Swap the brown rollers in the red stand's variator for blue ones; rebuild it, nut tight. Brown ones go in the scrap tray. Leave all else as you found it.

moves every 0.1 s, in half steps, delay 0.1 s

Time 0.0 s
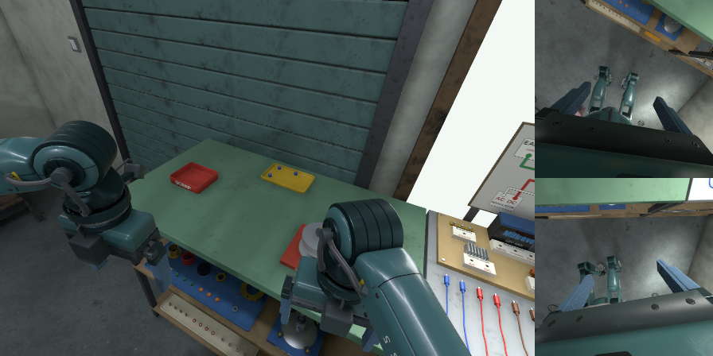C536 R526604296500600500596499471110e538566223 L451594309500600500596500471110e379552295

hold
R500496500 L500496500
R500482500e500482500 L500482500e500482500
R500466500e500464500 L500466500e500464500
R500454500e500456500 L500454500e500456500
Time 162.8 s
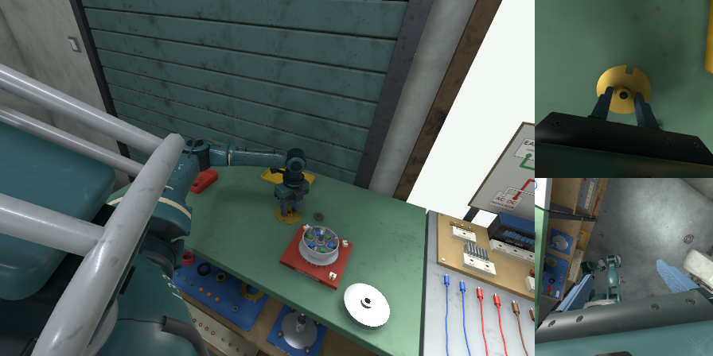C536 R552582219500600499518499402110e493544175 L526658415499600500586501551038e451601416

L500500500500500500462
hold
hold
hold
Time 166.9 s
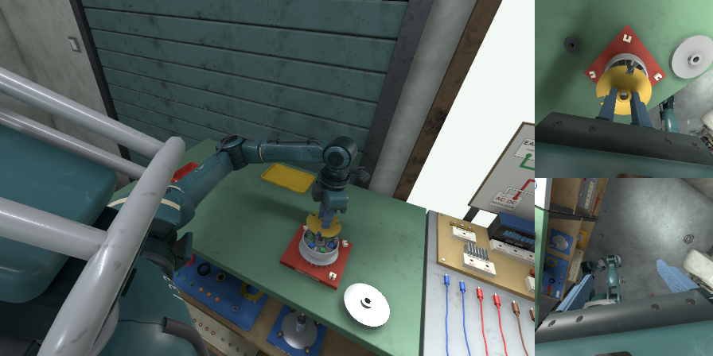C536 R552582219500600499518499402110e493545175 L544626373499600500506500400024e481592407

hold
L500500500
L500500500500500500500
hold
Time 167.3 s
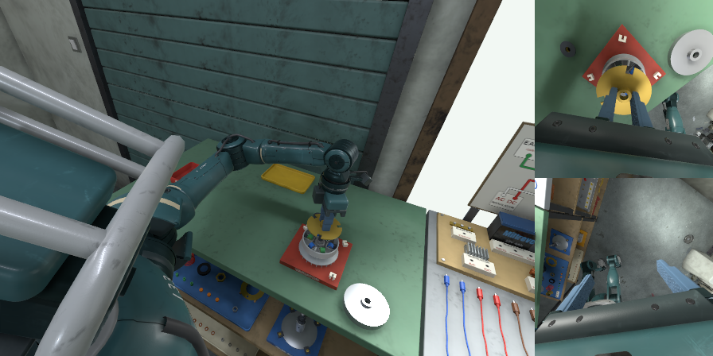C536 R552582219500600499518499402110e493544175 L545627373499600500501500400024e481592407

L498504501
L498512501
L498516501
L500518500
L500520500
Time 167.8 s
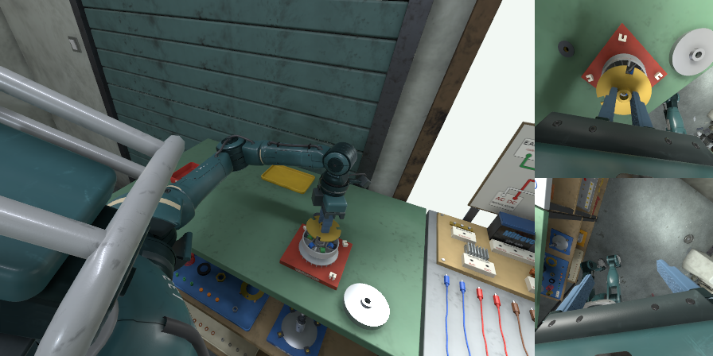C536 R552582219500600499518499402110e493544175 L544629373499600500501500400024e481593408

L500522500
L500522500
L500520500
L500520500
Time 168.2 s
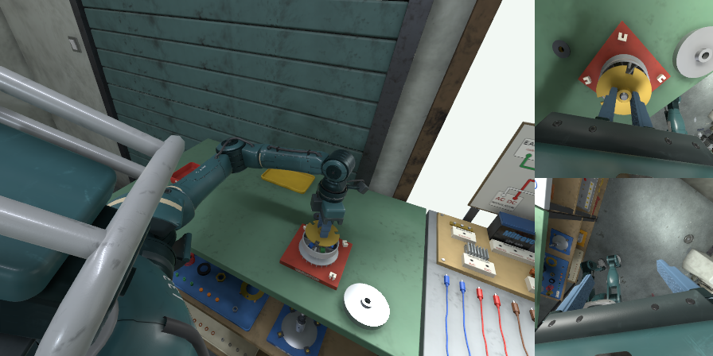C536 R552582219500600499518499402110e493544175 L544634373499600500501500400024e480595408

L499522498
L499522498
L500518500
L498512501
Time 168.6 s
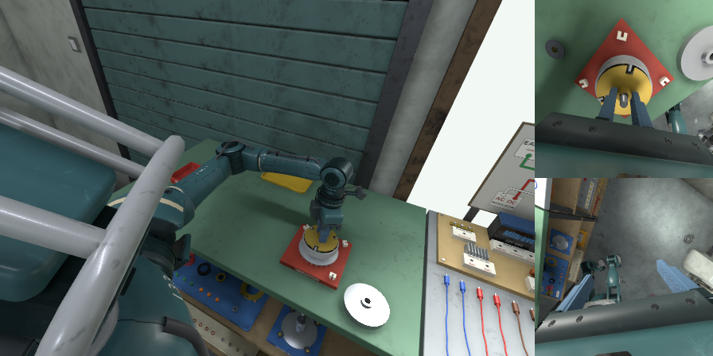C536 R552582219500600499518499402110e493544175 L544639372499600500501500400024e479597408

hold
L500502500
hold
L500504500500502500510
hold
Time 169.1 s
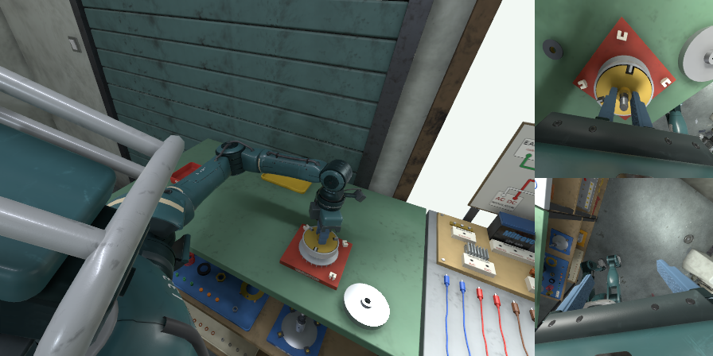C536 R552582219500600499518499402110e493544175 L544640372499600500501500400024e479597408

L500502500500500500500
hold
L500498500
L500488500
L500476500500502500493
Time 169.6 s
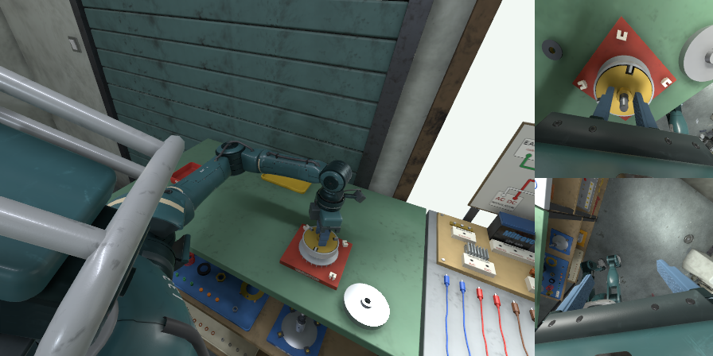C536 R552582219500600499518499402110e493544175 L544641372499600500501500400034e479597408

L501464502500512500500
L499458504500524500500
L495456512500532500500
L494460521500536500500
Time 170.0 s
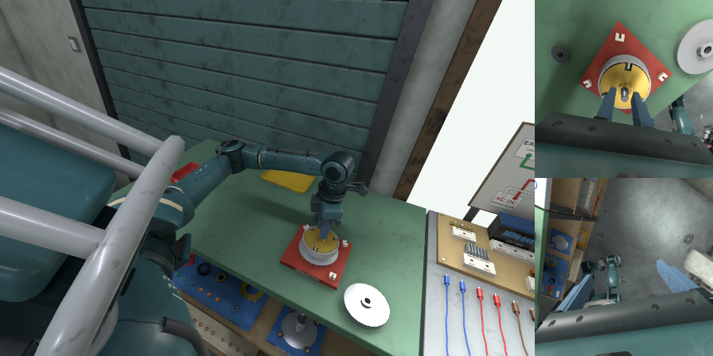C536 R552582219500600499518499402110e493544175 L544634373499600500492500400027e480595408

L490474534500536500500
L487490546500536500500
L484500551500536500500
L485504548500536500500
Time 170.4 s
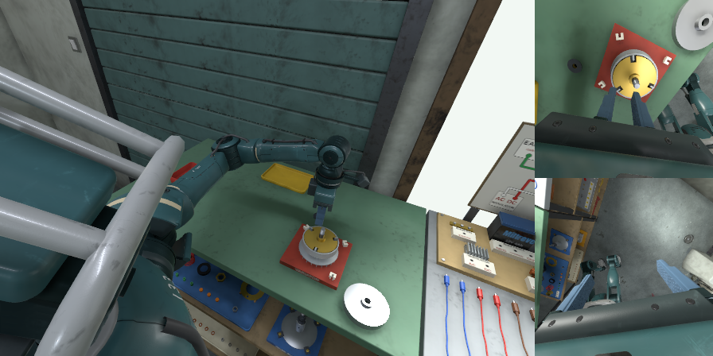C536 R552582219500600499518499402110e493544175 L542628380500600500465500406027e476594410

L487508546500536500500e472500511
L488514543502534499500e473498508
L490530534502536499500
L492542523500536500500
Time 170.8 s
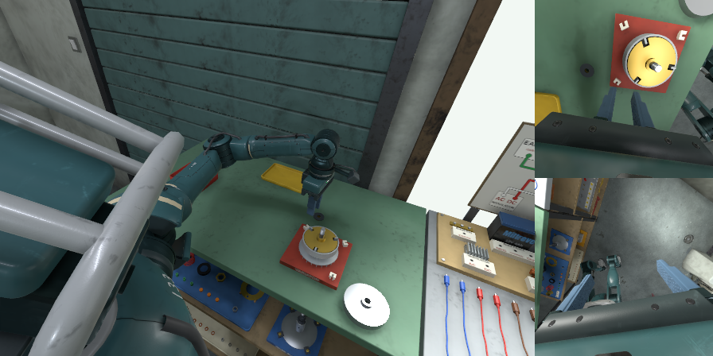C536 R552582219500600499518499402110e493544175 L539629390500600500441500419027e470594412

L496548516500536500500
L497550511500536500500
L498546507502532499500
L499542502502526499500
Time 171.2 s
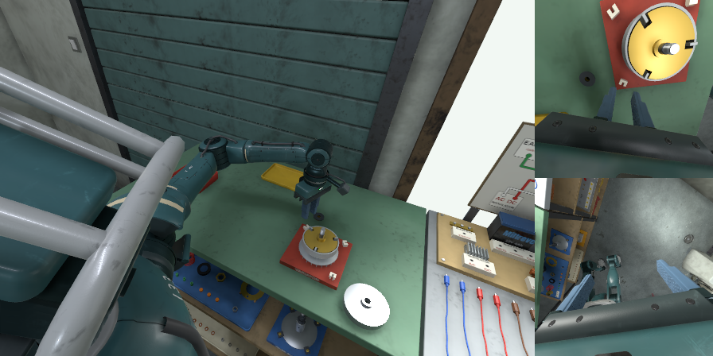C536 R552582219500600499518499402110e493544175 L538639394500600499421499438027e466597413

L500532500500516500500
L500524500
L500514500
hold
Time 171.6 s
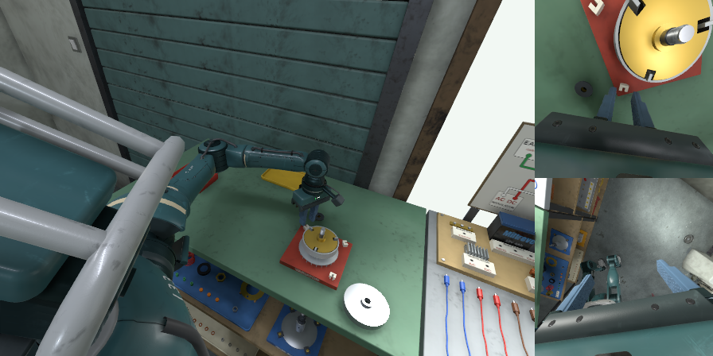C536 R552582219500600499518499402110e493544175 L538647395500600500414499449027e465599413

hold
L502510499
L503522497
L501526498
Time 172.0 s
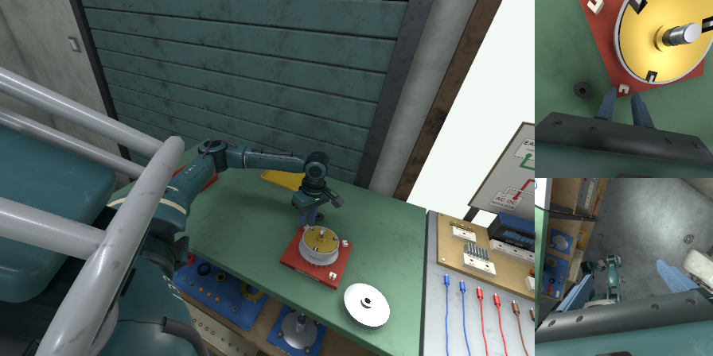C536 R552582219500600499518499402110e493544175 L538648394500600500414500449027e465599413

L500520500500502500500
L500512500
hold
hold
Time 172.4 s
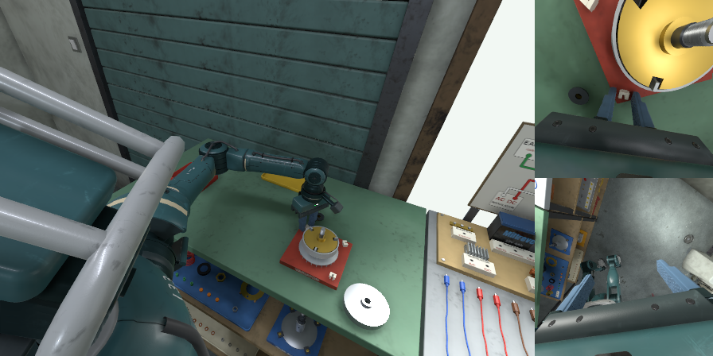C536 R552582219500600499518499402110e493544175 L538653394500600500414499450027e466601413

L500498500500500500473
hold
hold
hold
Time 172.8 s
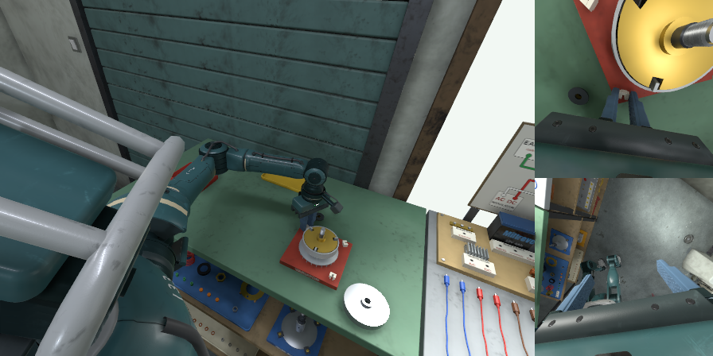C536 R552582219500600499518499402110e493544175 L538653394500600500414499450017e466601413

hold
hold
L500482500
L500464500
L502454499
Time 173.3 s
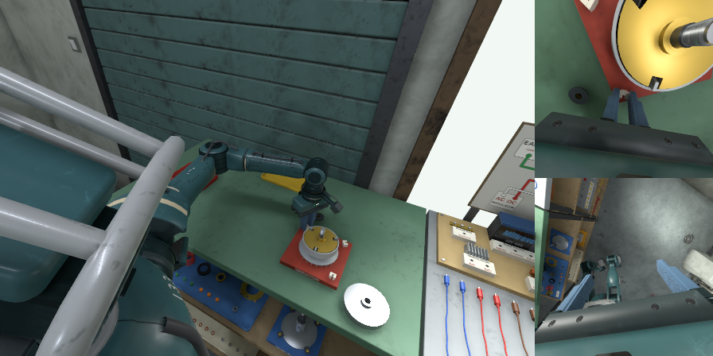C536 R552582219500600499518499402110e493544175 L538651394500600500414499450016e466600413

L501452496
L503440474e516480497
L504434451500498500500e524476491
L503462441
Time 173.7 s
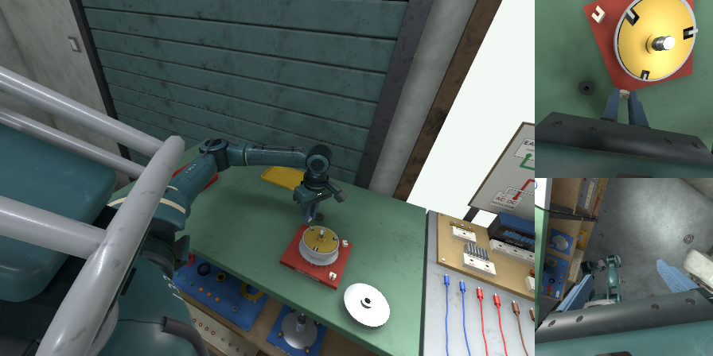C536 R552582219500600499518499402110e493544175 L539640392500600500414500450016e467597413

L504498443
L502510466
hold
hold
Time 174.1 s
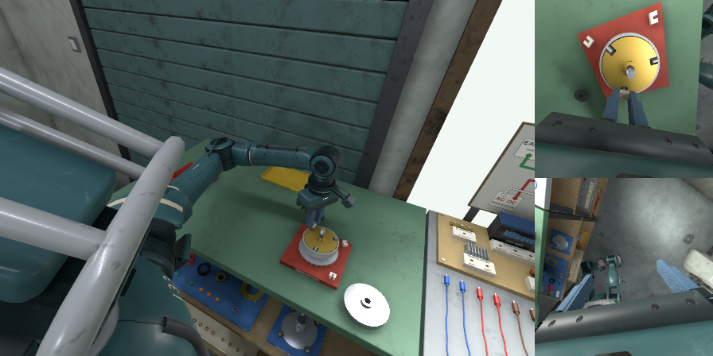C536 R552582219500600499518499402110e493544175 L539636381500600500414500449016e472596411

hold
L502506501
L506510500499500502500
L504510499
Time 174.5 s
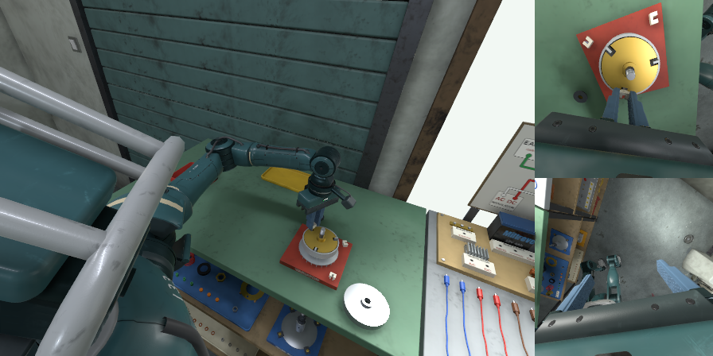C536 R552582219500600499518499402110e493544175 L540637381499600500414499449016e472596411

L502508499
L498506499
hold
L495506497
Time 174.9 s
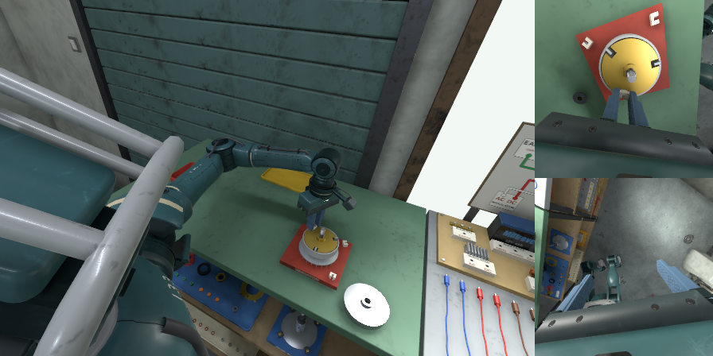C536 R552582219500600499518499402110e493544175 L540637381499600500414499449016e473597411

L493506496
L496508499
L496504501
L496504501
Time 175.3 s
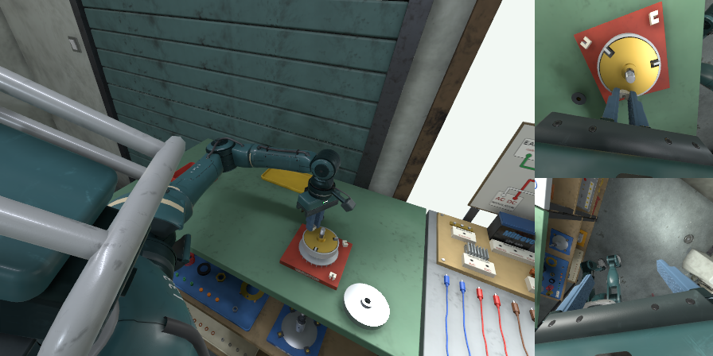C536 R552582219500600499518499402110e493544175 L539638381499600499414499449016e472597411

L497506503
L498510501
L498510501
L500506500
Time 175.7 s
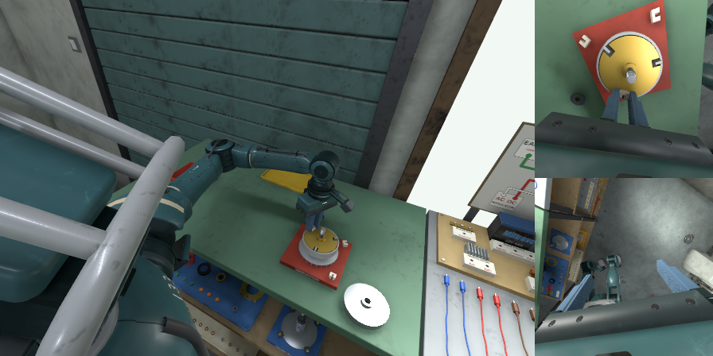C536 R552582219500600499518499402110e493544175 L539640381499600499414499449016e472597411

L502504499
hold
hold
hold
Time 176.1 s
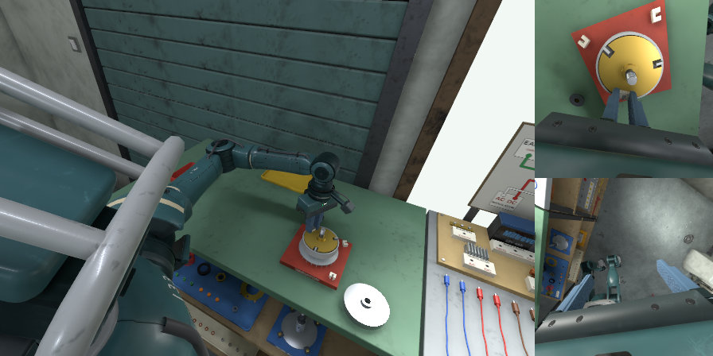C536 R552582219500600499518499402110e493544175 L539640381498600499414498449016e472598411

L500500500500500500510
L500500500500500500508
hold
hold
L500494500
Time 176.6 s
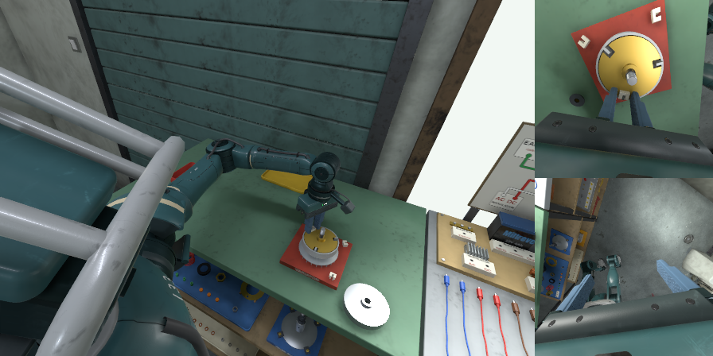C536 R552582219500600499518499402110e493544175 L539640381498600499414498449024e472598411

L500482500
L502468499500494500503
L504460501500480500500
L510456499500470500500
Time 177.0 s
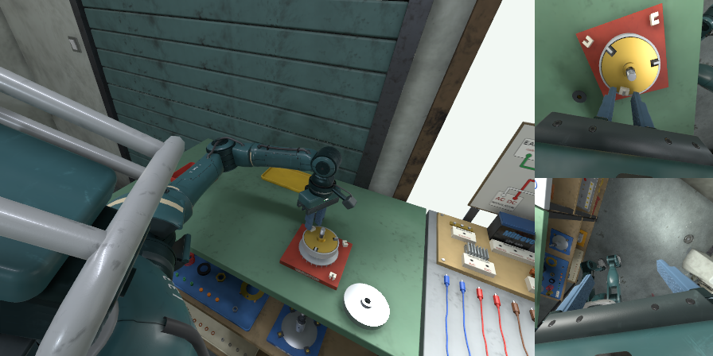C536 R552582219500600499518499402110e493544175 L540636381499600499416498446027e472597411

L522456497500466500500
L535468498500466500500
L547486496500464500500
L553498496502464499500e544488478
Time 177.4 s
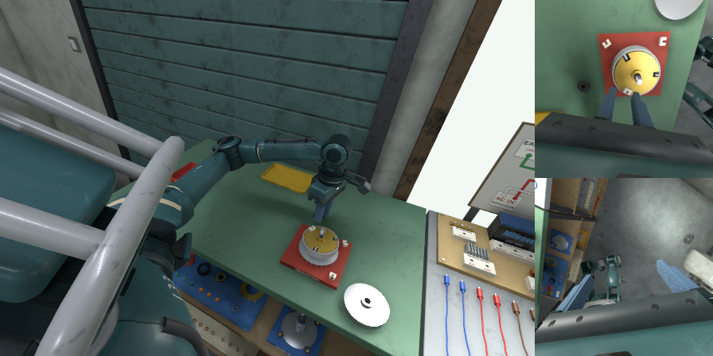C536 R552582219500600499518499402110e493544175 L546628381499600499433498426027e478594409

L557500495502464499500
L557502495500464500500
L555508496500464500500
L547518496500466500500
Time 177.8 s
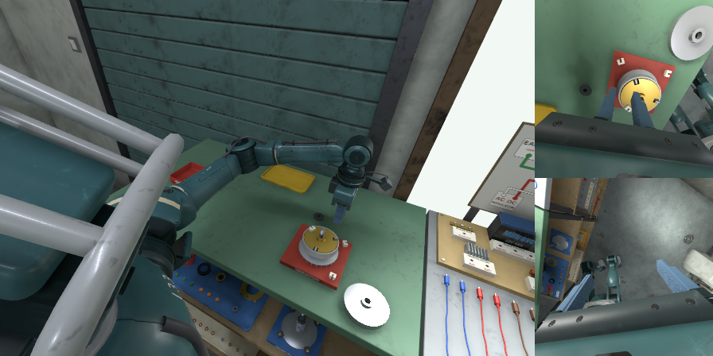C536 R552582219500600499518499402110e493544175 L558628379498600499456499410027e488592403

L535534498500466500500
L525548499502464499500
L515554500502464499500
L510552499499466498500
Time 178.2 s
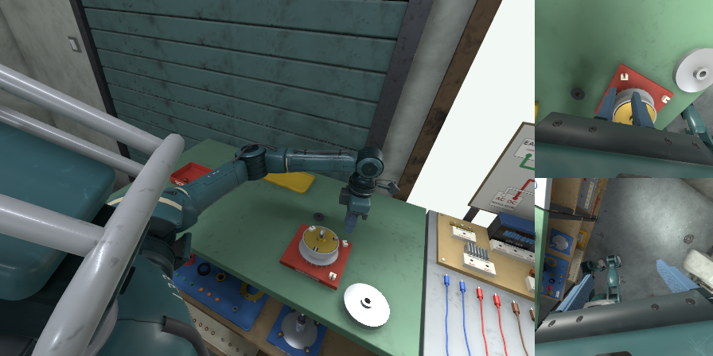C536 R552582219500600499518499402110e493544175 L565636379498600500481499402027e494594399

L506548498499470498500
L502540499500478500500
L500530500
L500520500
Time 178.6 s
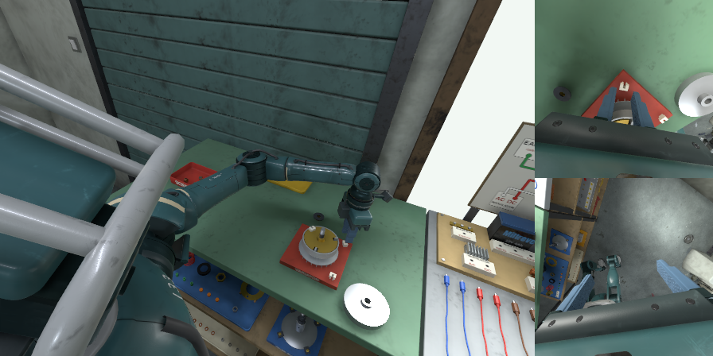C536 R552582219500600499518499402110e493544175 L566646379498600499501499400027e494599399

hold
hold
hold
L500512500e500500500
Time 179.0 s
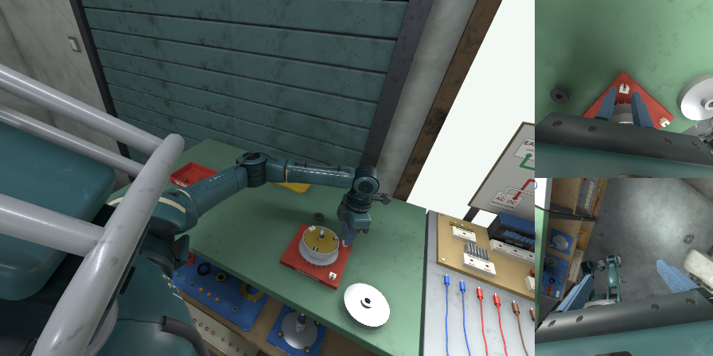C536 R552582219500600499518499402110e493544175 L566648379499600499501499400027e494600399

L502524499500498500500e502502499
L502526499
L500520500
L500510500
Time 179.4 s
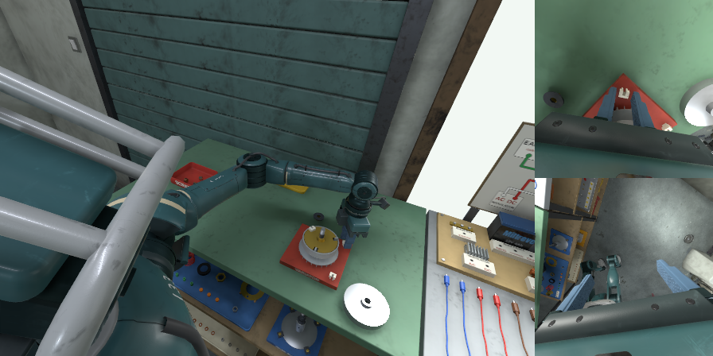C536 R552582219500600499518499402110e493544175 L566652379498600499501499400027e494601399

hold
hold
L500500500500500500473
hold
hold
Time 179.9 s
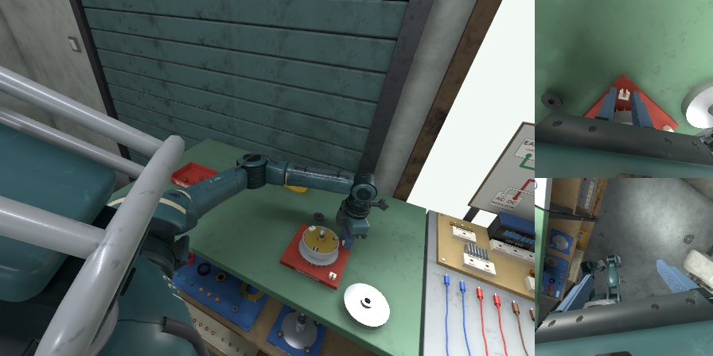C536 R552582219500600499518499402110e493544175 L566653379499600499501499400021e494601399

hold
hold
hold
L500482500
L500464500
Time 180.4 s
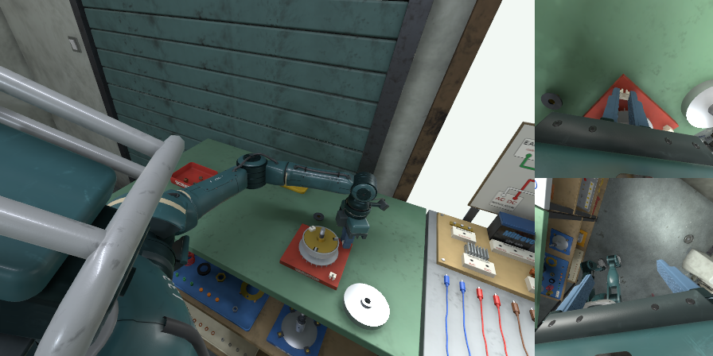C536 R552582219500600499518499402110e493544175 L566653379498600499501499400016e494601399

L500454500
L499450498
L493444496
L483440491
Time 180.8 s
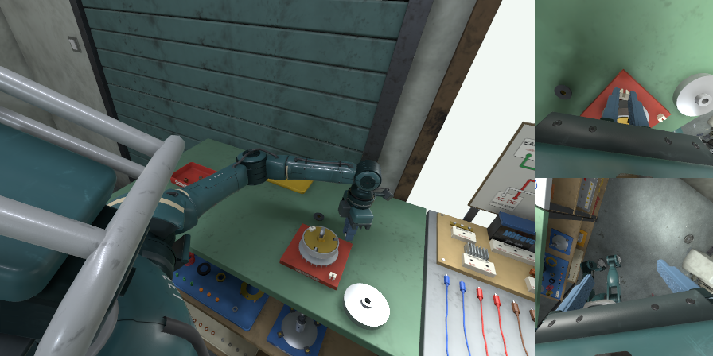C536 R552582219500600499518499402110e493544175 L566642378499600499501499400016e494598399

L463454480
L448476474
L454500478e472498519
L468514485e477502515
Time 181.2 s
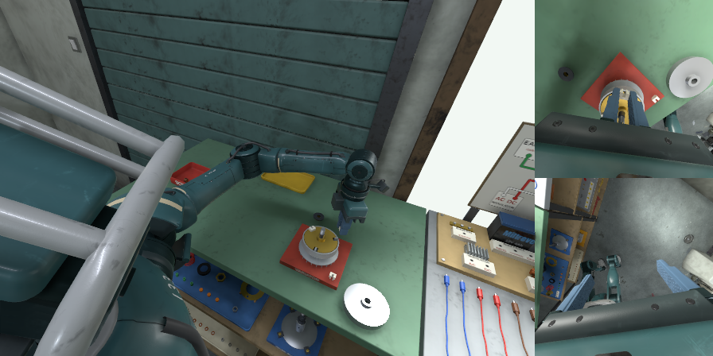C536 R552582219500600499518499402110e493544175 L557634374499600500501500400016e490595402

L484512490e488504508
hold
hold
hold
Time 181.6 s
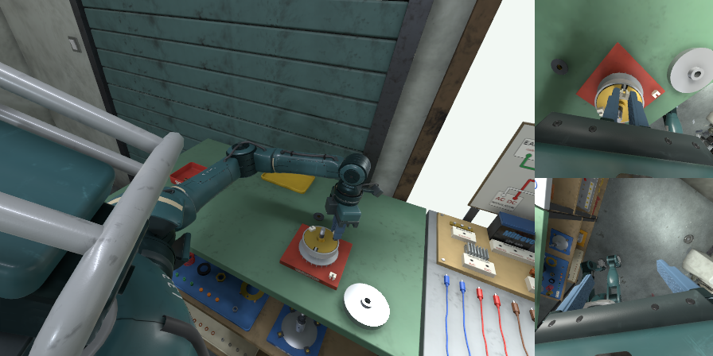C536 R552582219500600499518499402110e493544175 L554636373499600499501500400016e488595404

L501506502
L499510504502502499500
L499512504
L500508500
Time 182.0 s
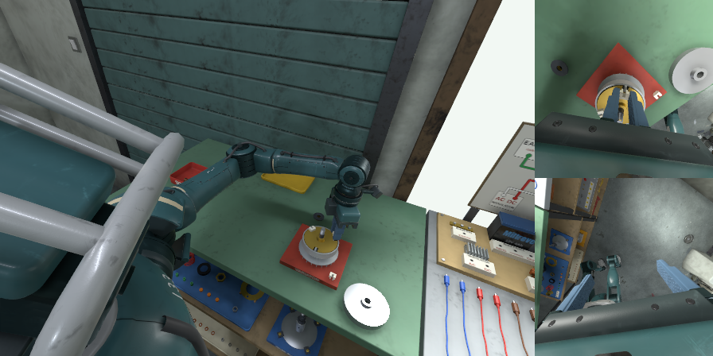C536 R552582219500600499518499402110e493544175 L554637373499600500501500400016e487596404

L501504498
L501504496
L500504494
L500506494
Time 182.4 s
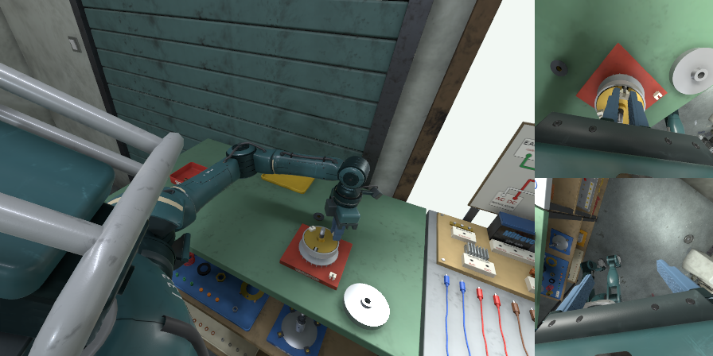C536 R552582219500600499518499402110e493544175 L554638373499600500501500400016e487596404

hold
L503502497
L504504499
L504506499
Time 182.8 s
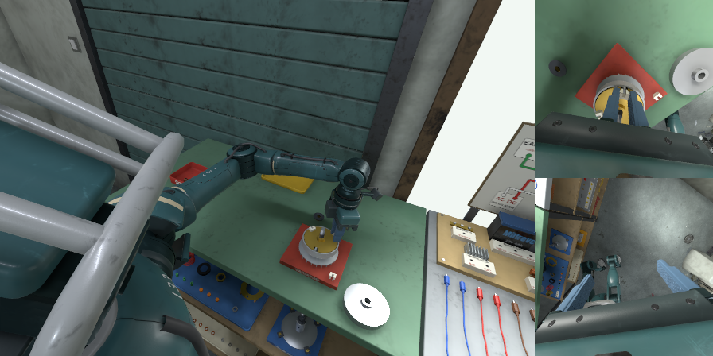C536 R552582219500600499518499402110e493544175 L555639373499600501501501400016e488596404

L502508499
L502508499
L501508502
hold
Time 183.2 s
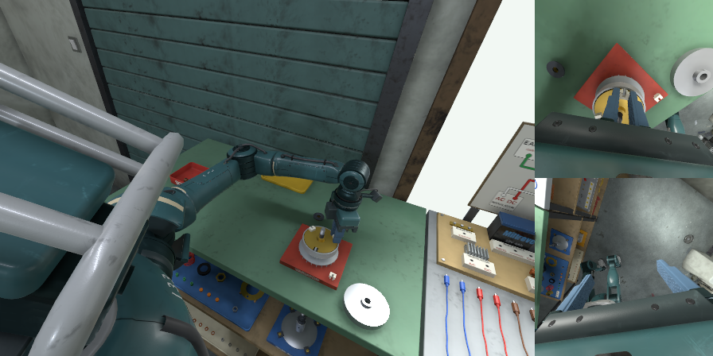C536 R552582219500600499518499402110e493544175 L555640373499600500501500400016e488597404

hold
hold
L501500502499500498510
L501500502500500500508
hold
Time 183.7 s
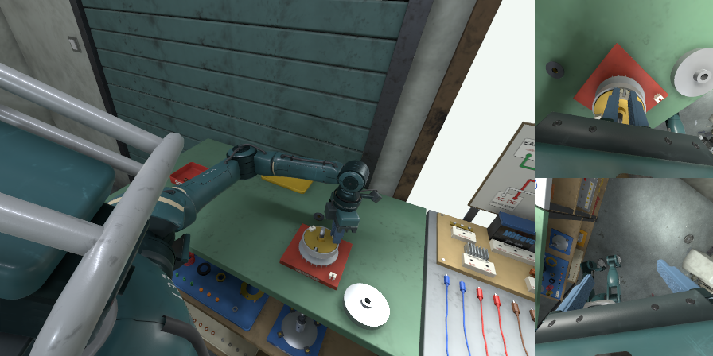C536 R552582219500600499518499402110e493544175 L555640373499600500500500400018e487597404

hold
L499494498
L499482498
L499470498499492498503
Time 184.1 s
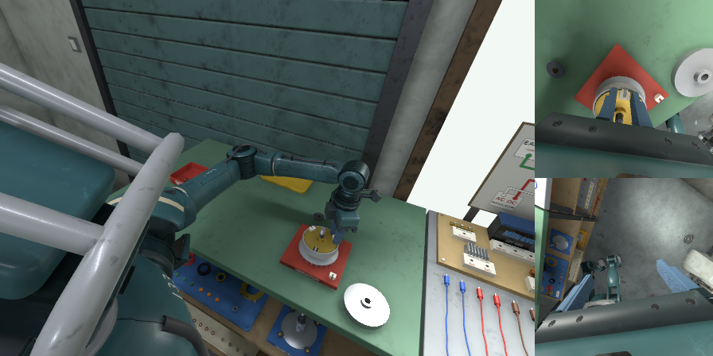C536 R552582219500600499518499402110e493544175 L555640373499600500501500400024e488597404

L499462498499480498500
L498458494500470500500
L498456486501466502500
L496464472500464500500
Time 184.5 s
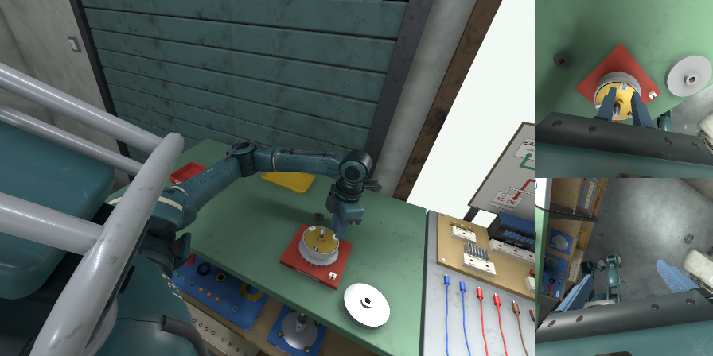C536 R552582219500600499518499402110e493544175 L554632372500600500514500401027e488595403

L492482459500464500500e508488493
L490496453500464500500e508490493
L491500450498464501500
L491504450498464501500
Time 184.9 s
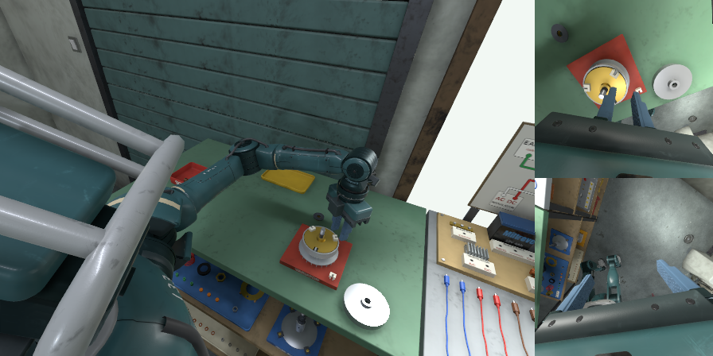C536 R552582219500600499518499402110e493544175 L553627364499600500540500408027e490592402

L492512452500464500500
L492526461500464500500
L496538472500464500500
L497546482498464501500
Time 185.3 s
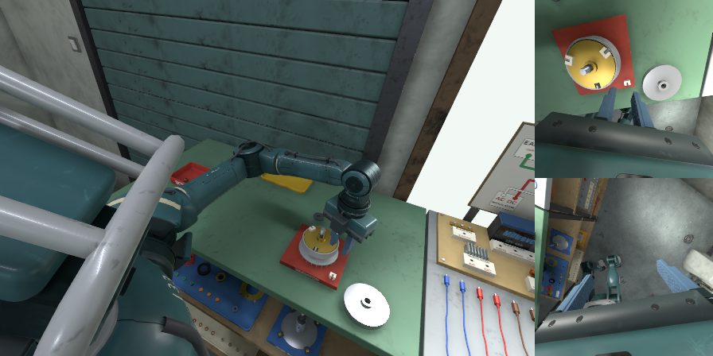C536 R552582219500600499518499402110e493544175 L551630354499600500563500423027e493593400

L498550488498464501500
L498548492500466500500
L499544496500470500500
L499536498500478500500
